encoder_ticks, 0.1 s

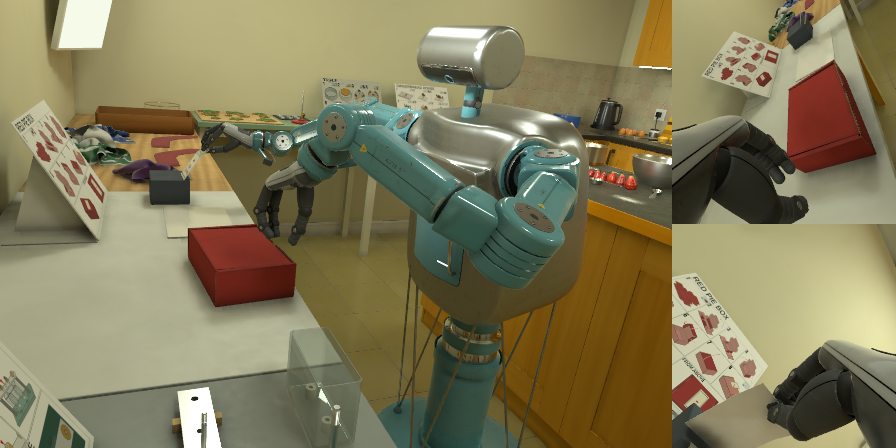R joints 54 95 -63 96 -61 -28 147, 593 -592 163, 80 -23 -56, 57 0 82, 0, tips 15 42 123, 21 50 125, 4 52 124. L joints 92 45 -59 104 84 -76 -1, 558 151 168, 6 2 -100, -57 82 -1, 26, tips 15 -26 124, 21 -68 126, 4 -67 125. Torso joints 189. Base. Camera 784 923 458, -36 -88 -31, -93 35 10
2666,3125,1335,3142,1359,1729,3716,0,15,42,123,21,50,125,4,52,124,3095,2562,1373,3232,3002,1185,2038,26,15,-26,124,21,-68,126,4,-67,125,189,0,0,2048

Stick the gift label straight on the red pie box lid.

2666,3124,1335,3142,1357,1728,3718,0,21,74,104,18,23,110,5,42,118,3096,2562,1373,3232,3001,1185,2038,26,15,-26,124,21,-67,125,4,-66,125,189,0,0,2048
